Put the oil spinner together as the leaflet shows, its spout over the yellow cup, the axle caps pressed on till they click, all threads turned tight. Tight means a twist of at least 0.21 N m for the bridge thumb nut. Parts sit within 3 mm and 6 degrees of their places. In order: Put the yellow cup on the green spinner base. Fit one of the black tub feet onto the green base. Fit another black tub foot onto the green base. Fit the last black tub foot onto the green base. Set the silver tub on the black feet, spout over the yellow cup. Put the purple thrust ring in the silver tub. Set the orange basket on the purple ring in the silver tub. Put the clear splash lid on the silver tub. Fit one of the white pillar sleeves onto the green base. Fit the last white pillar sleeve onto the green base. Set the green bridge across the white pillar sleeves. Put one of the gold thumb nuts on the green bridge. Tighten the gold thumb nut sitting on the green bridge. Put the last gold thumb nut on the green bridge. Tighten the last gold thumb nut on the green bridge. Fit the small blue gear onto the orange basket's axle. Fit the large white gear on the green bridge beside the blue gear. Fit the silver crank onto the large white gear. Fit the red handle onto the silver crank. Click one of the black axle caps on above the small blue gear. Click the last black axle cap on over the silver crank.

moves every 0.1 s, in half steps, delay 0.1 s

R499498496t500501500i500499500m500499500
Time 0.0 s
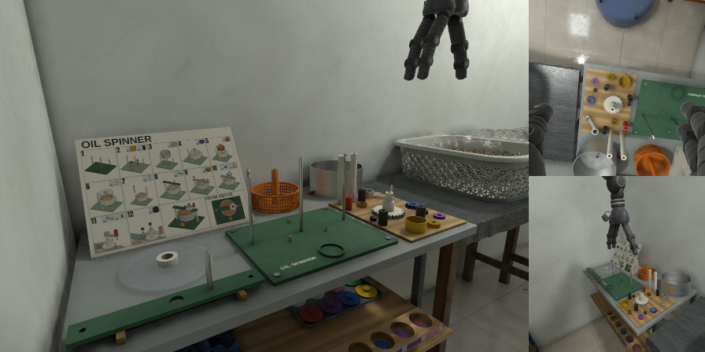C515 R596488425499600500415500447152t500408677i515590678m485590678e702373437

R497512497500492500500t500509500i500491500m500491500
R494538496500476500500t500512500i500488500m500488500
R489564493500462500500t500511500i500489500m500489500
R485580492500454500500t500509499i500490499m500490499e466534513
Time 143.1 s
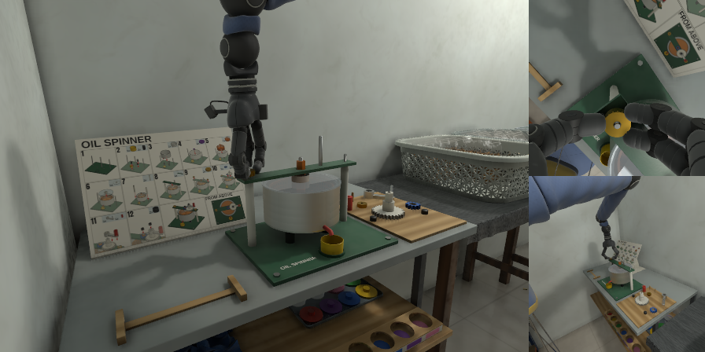C515 R486541410500600505523495597018t500477658i515517660m485518660e580411439

hold
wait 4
R502498499494506502500
R500498500491516503500t500506498i500493495m500493496
R502498499492532503500t500507498
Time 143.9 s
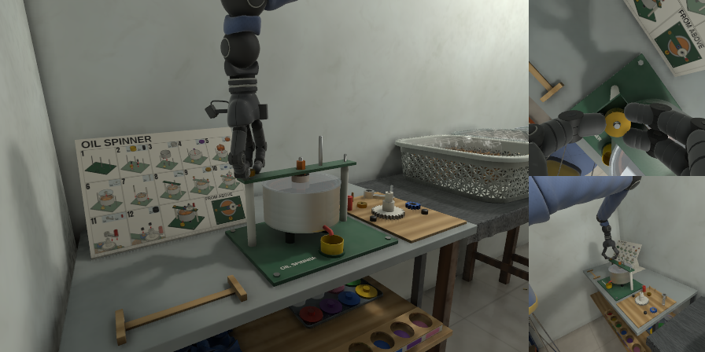C515 R486540410500600502527498596018t500477659i515517660m485518660e581411440

R501498497496548501500
R501498497500570500500i500493496
R499498496500590500500
R499498496500600500500
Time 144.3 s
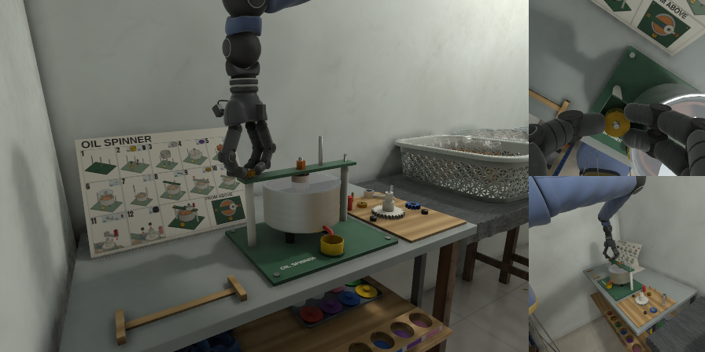C515 R486541410499600500564500577018t500477659i515517660m485518660e583416443

R501498497500600500500
R501500497500600500500
R501500497500600500500e500534506
R499498498500600500500
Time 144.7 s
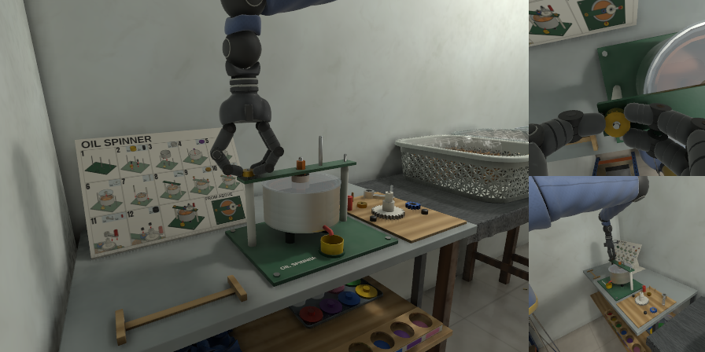C515 R486541410499600500599501513018t500477659i515517660m485518660e585424446

R499498498500600500500
R499498498500600500500
R499498498500600500500
R499498498500600500500
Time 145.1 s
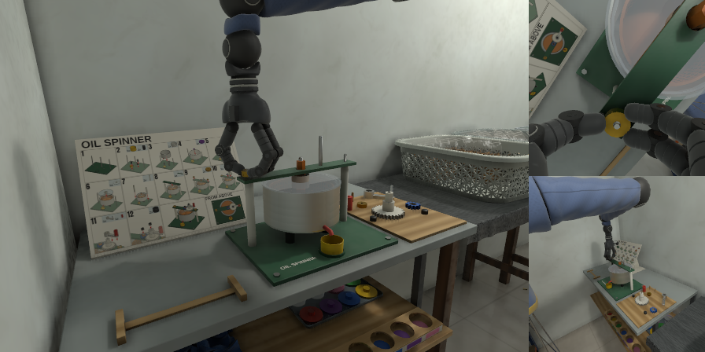C515 R486541410499600500582501442018t500477659i515517660m485518660e585431447

R499500498500598500500e501528504
R499500498500594500500
R499498496500590500500e497510499
R499498498500588500500e497492497
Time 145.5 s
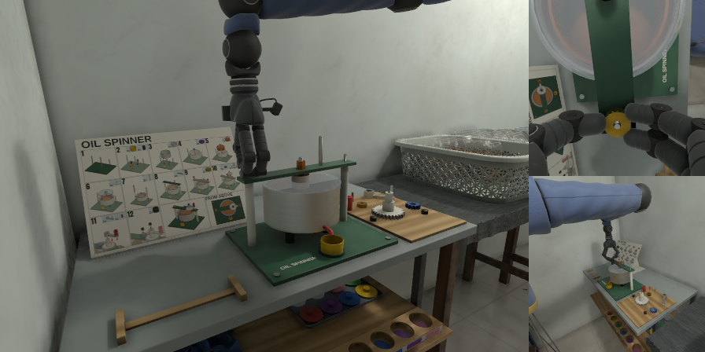C515 R486541410499600500524500403018t500477659i515518660m485518660e586436448

R499498498500588500500
R499498498500588500500
R499498498500588500500e497496497
R499498498500588500500e494482494
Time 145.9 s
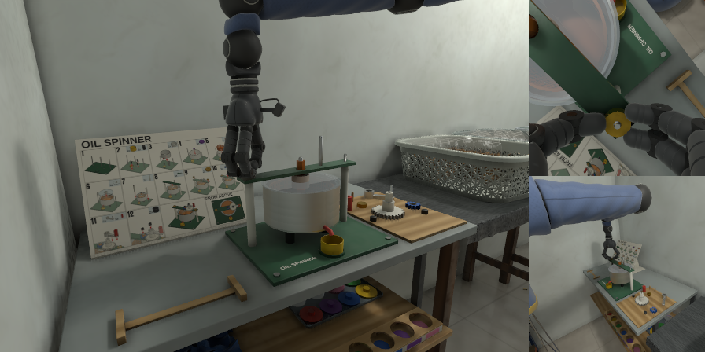C515 R486541410499600499459499409018t500477659i515518660m485518660e586438449

R499498496502588499500
R499498498499590498500
R499498498500590500500e494504496
R499498498500588500500e497490497
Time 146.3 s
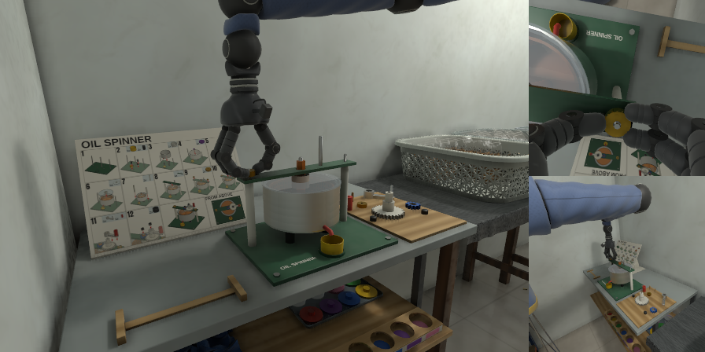C515 R486541410499600499412499453018t500477659i515518660m485518660e586437448

R499498498500588500500
R499498498500588500500e497514499
R499498498500588500500e497492497
R499498498499586498500t500506497i500494497m500495497e497488497
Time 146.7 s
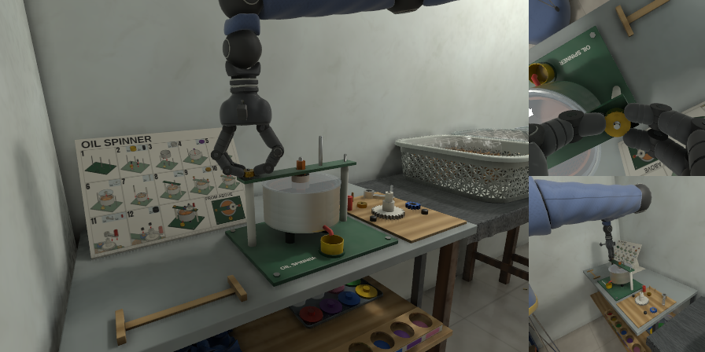C515 R486541410499600500401499517018t500477659i515517660m485518660e586437449

R499496498499570498500t500502499i500498499m500498499e497486497
R499492498500548500500t500499500i500501500m500501500e496478495
R501488497500518500500t500498500i500502500m500502500e499484498
R501486497500492500500t500497500i500504500m500504500e500502500
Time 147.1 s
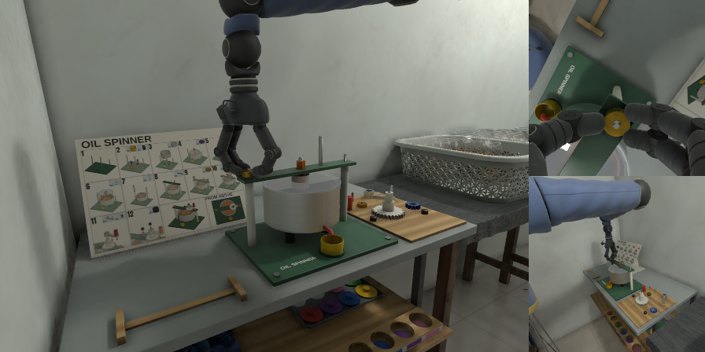C515 R486540410499600500419499558020t500475660i515518660m485518660e586433448

R499490498500470500500t500496500i500504500m500505500
R499496498500454500500t500499500i500505500
R501498496502432499500i500504500m500503500
R501498496502412499500t500501499e493478492
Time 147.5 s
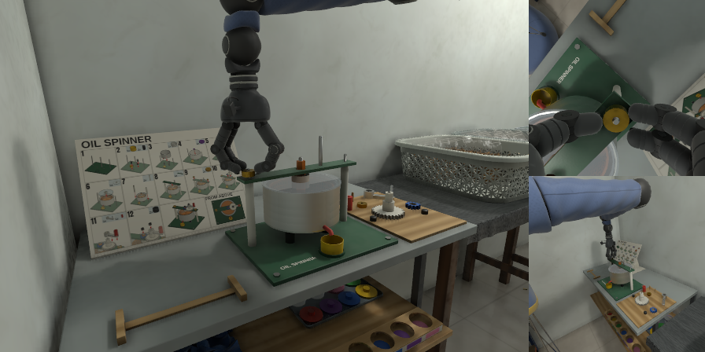C515 R486539411499600499406499535028t500473659i515523660m485523660e586432448

R501496496500404500500
R499496498500402500500e498472494
R501498497500400500500
R499496498500402500500
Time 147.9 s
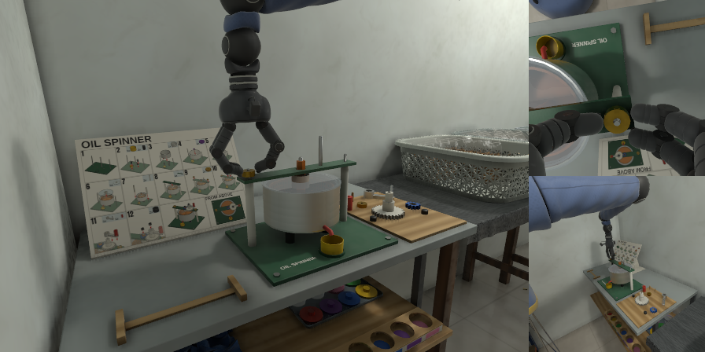C515 R486539410499600500406499465028t500473658i515524660m485524660e585426447

R501498496500402500500e494472489
R501498497501400502500
R501496497501398502500e494466487
R501496497500398500500t500501500
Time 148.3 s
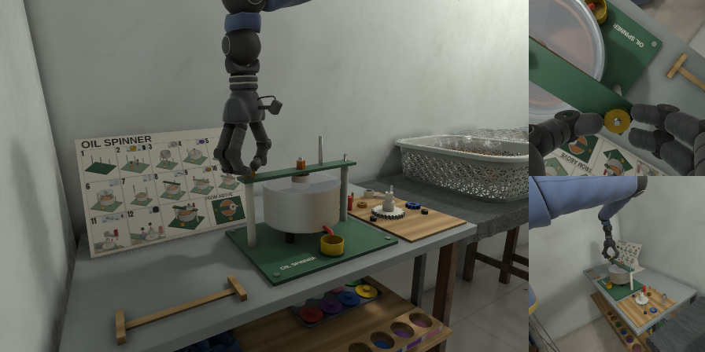C515 R486539410499600500463500407028t500473658i515524660m485524660e584417444

R499494496500398500500
R499498496500398500500e490470482
R499498498500398500500
R501496497500398500500e491464480
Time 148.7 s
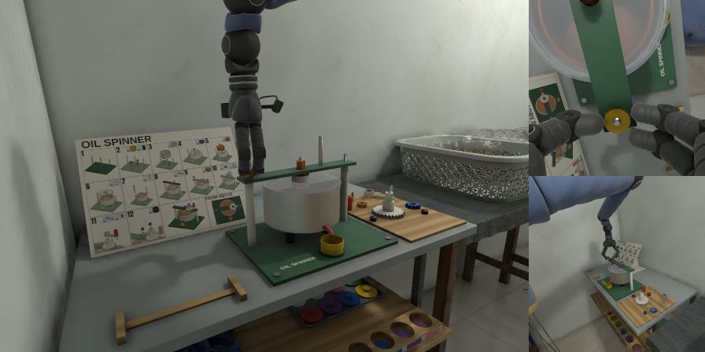C515 R486539410499600500529500404028t500474658i515524660m485524660e583411441

R501496497501396502500
R501496497501396502500e490462476
R501498497500398500500
R499496498500398500500
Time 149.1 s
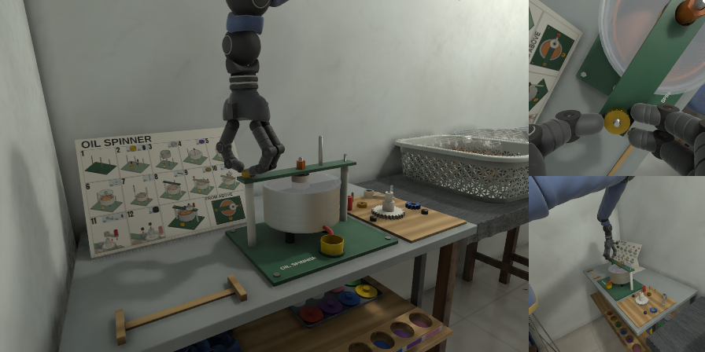C515 R486539410499600500591500460028t500474658i515524660m485524660e581400435

R499498496500398500500e486466471
R499496498501396502500
R501496497501392502500
R501496497500392500500e486464463
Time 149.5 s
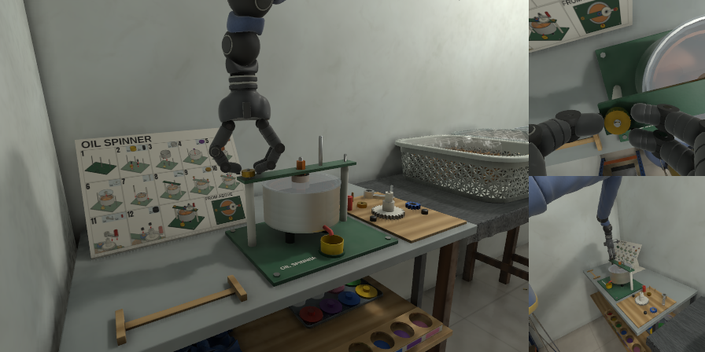C515 R486539410499600500597501526028t500474658i515524660m485524660e579394430

R501496497500394500500
R501496496500394500500
R499496498500392500500e481468456
R501498497500396500500
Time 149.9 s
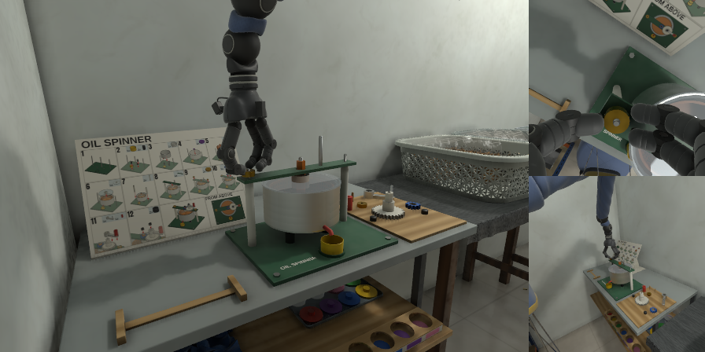C515 R486539410499600500548500588028t500474658i515524660m485524660e576385422

R499496498501402502500
R501498497500410500500t500505500i500495500m500495500e488490477
R501500497500432500500
R502506499498456501500i500495500e495512504
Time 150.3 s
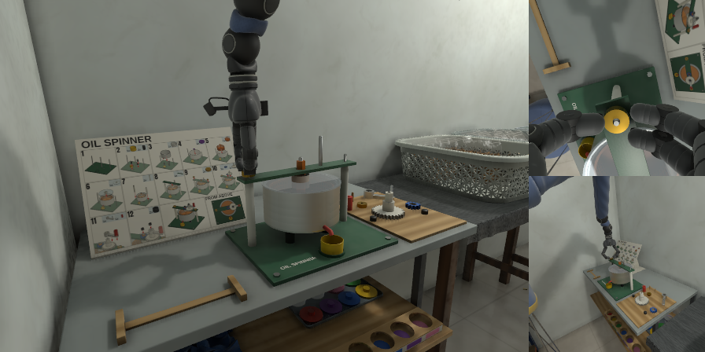C515 R486539410499600500480500598024t500476658i515523660m485522660e573379413

R502504499500478500500t500498500i500495500m500495500
Ri500495500m500495500
R500502500i500495500
Ri500501500m500495500
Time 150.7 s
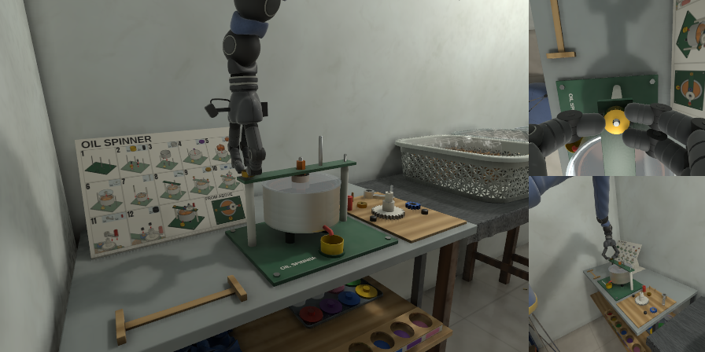C515 R486540410499600500466500594019t500475658i515517660m485517660e572379413

R501500496500504500500t500503499i500499499m500500499
R501500496500510500500t500507498i500497498m500498498e502520518
R501500496500520500500t500510497i500493497m500495497e506526530
R501500497500534500500
